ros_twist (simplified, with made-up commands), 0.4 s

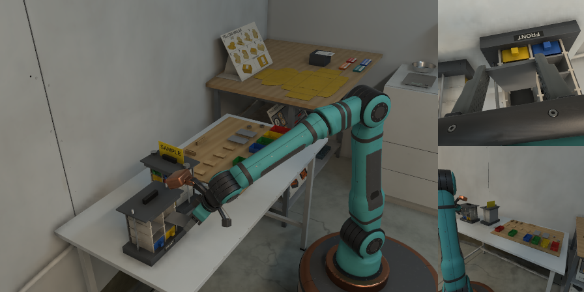R 681 315 127, 55 -16 -82, 28 96 0, 58. Base. Camera 350 1400 1045, 18 -86 -48, -98 -20 -2

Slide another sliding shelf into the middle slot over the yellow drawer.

twist: {linear: {x: 0.022, y: 0.003, z: -0.001}, angular: {x: -0.02, y: -0.01, z: -0.09}}
gripper: {position: 0.049}
cmd_vel: {linear: {x: 0.000, y: 0.000}, angular: {z: 0.000}}
